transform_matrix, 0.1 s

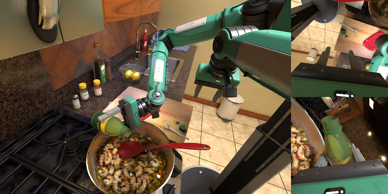R 650 -226 193, 97 23 -11, 16 -22 96, 60. L 313 -162 285, -23 -25 -94, 74 -67 0, 52. Camera 691 108 558, -38 -71 -59, -91 41 8
right matrix: -0.192 0.165 0.967 0.650 0.950 -0.217 0.225 -0.226 0.247 0.962 -0.115 0.193; gripper: 0.060
left matrix: 0.627 0.745 -0.229 0.313 0.701 -0.667 -0.252 -0.162 -0.341 -0.003 -0.940 0.285; gripper: 0.052

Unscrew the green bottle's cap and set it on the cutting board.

right matrix: -0.192 0.164 0.968 0.650 0.950 -0.216 0.225 -0.225 0.246 0.962 -0.114 0.193; gripper: 0.050
left matrix: 0.627 0.744 -0.230 0.313 0.701 -0.668 -0.251 -0.162 -0.341 -0.004 -0.940 0.285
